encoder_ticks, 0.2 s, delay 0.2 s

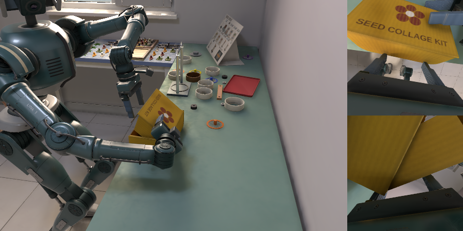R joints 58 22 -51 42 134 -87 -45, 565 -86 856, -17 97 -15, -64 1 77, 82. L joints 108 7 -105 98 -85 75 87, 427 -42 894, 19 -1 -98, -3 -100 0, 94. Torso joints 302. Base. Camera 772 -913 1415, -19 84 -51, 98 22 0
2712,2302,1463,2523,3575,1056,1534,82,3273,2131,857,3158,1078,2903,3036,94,302,0,0,2048

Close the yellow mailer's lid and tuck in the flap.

2717,2301,1459,2522,3563,1048,1521,82,3253,2122,842,3120,1064,2893,3011,94,301,0,0,2048
